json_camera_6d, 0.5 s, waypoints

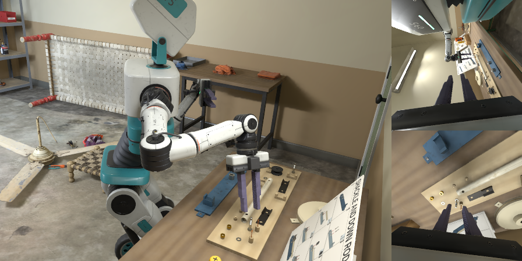R 171 237 1057, 7 100 6, 92 -9 38, 34. L 77 -127 1512, 22 39 -90, -6 92 38, 24. Base. Camera 701, 6 -92 -38
{"right": {"position": [0.171, 0.237, 1.057], "rotation": [-0.388, -0.025, 0.922, 0.919, -0.087, 0.384], "gripper": 0.034}, "left": {"position": [0.077, -0.127, 1.512], "rotation": [-0.974, 0.027, -0.226, -0.063, 0.922, 0.381], "gripper": 0.024}, "base": [0.000, 0.000, 0.000]}

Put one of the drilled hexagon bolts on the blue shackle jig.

{"right": {"position": [0.171, 0.244, 1.057], "rotation": [-0.318, -0.014, 0.948, 0.947, -0.064, 0.316], "gripper": 0.034}, "left": {"position": [0.077, -0.127, 1.512], "rotation": [-0.974, 0.026, -0.227, -0.064, 0.923, 0.381], "gripper": 0.024}, "base": [0.000, 0.000, 0.000]}
